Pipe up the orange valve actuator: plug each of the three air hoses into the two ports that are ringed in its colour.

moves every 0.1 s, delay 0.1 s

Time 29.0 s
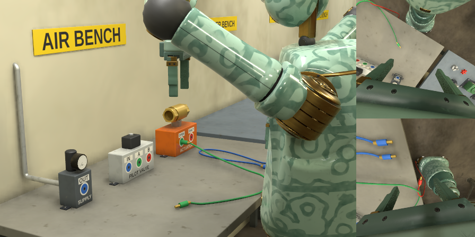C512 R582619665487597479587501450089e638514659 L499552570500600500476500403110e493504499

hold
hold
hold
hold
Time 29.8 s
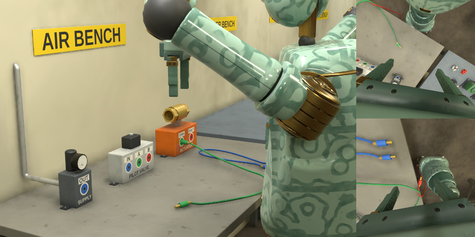C512 R582619665487597479587500450089e638514659 L499552570500600500476500403110e493504499

hold
hold
hold
hold
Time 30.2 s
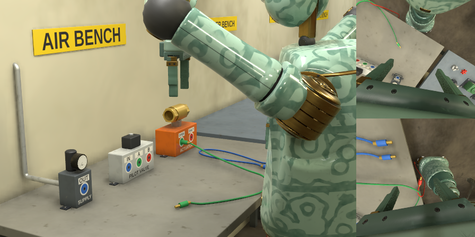C512 R582619665487597479587500450089e638514659 L499552570500600500476500403110e493504499

hold
hold
hold
hold
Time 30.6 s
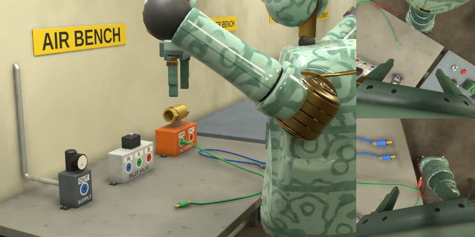C512 R582619665487597479587500450089e638514659 L499552570500600500476500403110e493504499

hold
hold
hold
hold
